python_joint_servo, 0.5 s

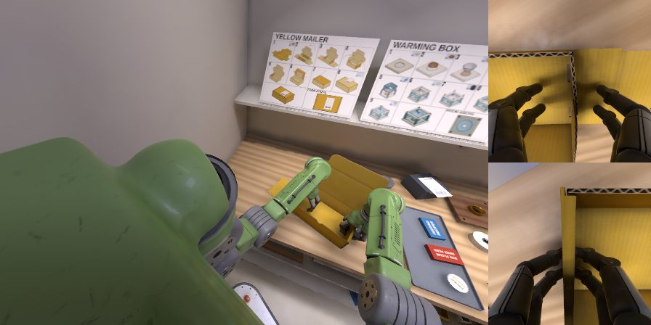R joints -22 33 34 22 36 -110 -44, 606 18 21, -1 0 -100, -20 98 0, 2, tips 18 -10 145, 18 9 145, -18 8 146, -18 -11 146. L joints 4 0 51 54 44 -127 -43, 558 239 30, 7 2 -100, -12 99 1, 82, tips 18 48 146, 18 -50 146, -18 -47 147, -18 48 147. Torso joints 754. Base. Head 54 46. Camera 82 66 741, 40 56 -72, 81 -58 0
right.servo_j([-0.388, 0.583, 0.602, 0.386, 0.621, -1.917, -0.761])
right.gripper.move(0.002)
right.move_thumb(0.018, -0.010, 0.145)
right.move_index(0.018, 0.009, 0.145)
right.move_middle(-0.018, 0.008, 0.146)
right.move_ring(-0.018, -0.011, 0.146)
left.servo_j([0.078, 0.008, 0.890, 0.946, 0.769, -2.211, -0.752])
left.gripper.move(0.082)
left.move_thumb(0.018, 0.048, 0.146)
left.move_index(0.018, -0.050, 0.146)
left.move_middle(-0.018, -0.047, 0.147)
left.move_ring(-0.018, 0.048, 0.147)
torso.move(0.754)
base.move(0.000, 0.000, 0.000)
head.move(0.946, 0.808)

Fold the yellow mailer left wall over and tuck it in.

right.servo_j([-0.389, 0.585, 0.600, 0.385, 0.621, -1.917, -0.760])
right.gripper.move(0.000)
right.move_thumb(0.018, 0.020, 0.126)
right.move_index(0.018, -0.031, 0.115)
right.move_middle(-0.018, -0.033, 0.114)
right.move_ring(-0.018, 0.031, 0.115)
left.servo_j([0.228, 0.027, 1.160, 0.752, 1.132, -2.511, -0.586])
left.gripper.move(0.080)
left.move_thumb(0.018, 0.049, 0.146)
left.move_index(0.018, -0.048, 0.146)
left.move_middle(-0.018, -0.048, 0.147)
